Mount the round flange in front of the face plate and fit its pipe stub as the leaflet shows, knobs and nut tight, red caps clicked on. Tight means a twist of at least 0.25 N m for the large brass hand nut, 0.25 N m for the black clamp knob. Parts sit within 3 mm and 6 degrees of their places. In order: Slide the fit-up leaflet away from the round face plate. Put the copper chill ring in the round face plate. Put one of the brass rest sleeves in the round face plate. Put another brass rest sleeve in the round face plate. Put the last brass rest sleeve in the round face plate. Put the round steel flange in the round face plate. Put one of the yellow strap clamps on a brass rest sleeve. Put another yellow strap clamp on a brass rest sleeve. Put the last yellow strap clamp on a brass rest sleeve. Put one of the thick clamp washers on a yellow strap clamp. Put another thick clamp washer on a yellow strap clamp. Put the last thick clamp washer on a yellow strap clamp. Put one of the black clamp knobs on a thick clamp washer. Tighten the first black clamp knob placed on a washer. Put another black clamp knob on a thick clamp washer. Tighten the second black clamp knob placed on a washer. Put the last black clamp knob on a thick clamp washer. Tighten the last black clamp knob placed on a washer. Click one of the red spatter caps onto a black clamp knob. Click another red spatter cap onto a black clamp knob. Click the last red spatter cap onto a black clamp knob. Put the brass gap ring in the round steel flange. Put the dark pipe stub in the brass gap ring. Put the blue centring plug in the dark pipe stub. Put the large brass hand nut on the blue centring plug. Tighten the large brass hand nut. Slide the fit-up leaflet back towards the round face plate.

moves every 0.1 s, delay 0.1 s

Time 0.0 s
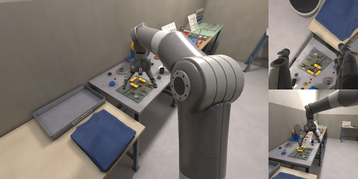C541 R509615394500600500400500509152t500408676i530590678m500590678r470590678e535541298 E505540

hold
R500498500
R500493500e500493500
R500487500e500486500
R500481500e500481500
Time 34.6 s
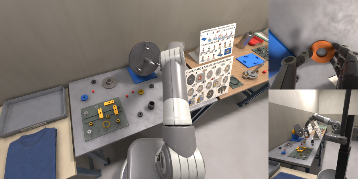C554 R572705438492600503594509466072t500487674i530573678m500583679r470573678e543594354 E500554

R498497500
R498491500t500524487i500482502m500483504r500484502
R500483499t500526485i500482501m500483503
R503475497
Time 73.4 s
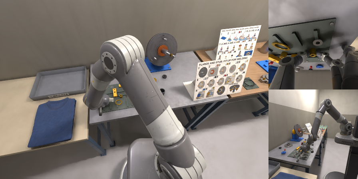C554 R445705371499585553400499500016t500478676i530599674m500518678r470595676e493560318 E500554

R501492500
R501485501
R507482503501501500500t500508497m500488495
R515482507503503500500t500505498m500492497
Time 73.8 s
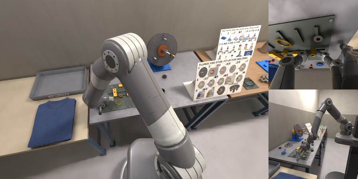C554 R446699371500585553400499500016t500478676i530595676m500518678r470595676e495556316 E500554

R526481514505504501500t500504499i500503499m500494498r500503499e514487495
R535480519508506502500i500505497r500505498e517485495
R542481521510507503500i500505497r500505497
R542483522511508503500i500504498m500493497
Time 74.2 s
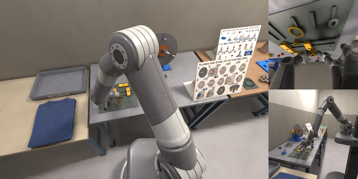C554 R461691379502578562400496508017t500478676i530599674m500518678r470599674e502550313 E500554

R543484524512509504500t500506498i500501500m500491497r500501500
R543484524513509504500i500498501m500490496r500498501
R543484523514509505500t500508497i500496502m500488496r500496502
R543485523515509506500t500509497i500496502m500487495r500496502
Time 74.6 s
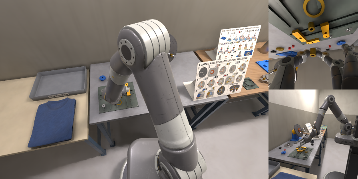C554 R480683390506565576403486520016t500478676i530598675m500518678r470598675e507548313 E500554

R543485524516509506500i500497501m500486495r500497501e511505512
R543485524517509507500t500509497r500498501
R543485524518508508500
R543486524517507508500i500499500
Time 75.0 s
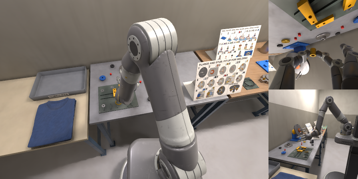C554 R499676401511546588409469527016t500478676i530595676m500518678r470595676e512550319 E500554

R543485524517507508500
R544485524517506508500
R544485524516505507500e517514521
R544486525514504507500
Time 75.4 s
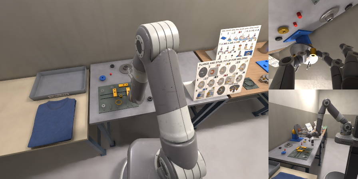C554 R518669412515525596416451525016t500478676i530594676m500518678r470595676e518555327 E500554

R544486526514504507500
R542486526513503506500
R538489525511502505500
R535491524509501504500
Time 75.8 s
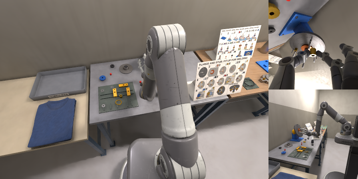C554 R537662424517508598423439519016t500478676i530594676m500518678r470595676e527560334 E500554

R525495520506501503500
R516498517504501501500
R506501513502500500500
R501503510
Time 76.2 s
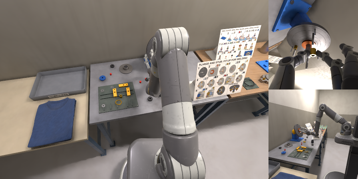C554 R545661432518502598425436515016t500478676i530594676m500518678r470595676e530565338 E500554

R499502505
Rt500506498m500491497r500499500
Rt500504498i500502500m500494498r500501500
Ri500504499r500504498
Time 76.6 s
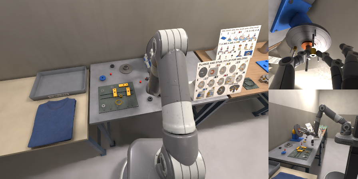C554 R544662433518502598425436515017t500478676i530595676m500518678r470595676e530565339 E500554

Rt500504499i500505498r500505498
Ri500504498r500505498
R500500500
Ri500503498m500494498r500502499
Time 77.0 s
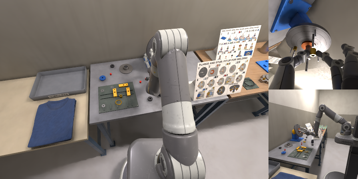C554 R544662433518502598425436515017t500478676i530600674m500518678r470601674e530565339 E500554

hold
R499501501502500501500
R499502502503500501500
R499502503
R499502504
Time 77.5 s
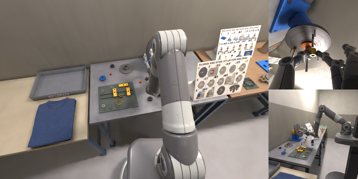C554 R544663434518500598425435513017t500478676i530602672m500518678r470602673e530567340 E500554

R499502504
R499502505
R499502505
R499502504
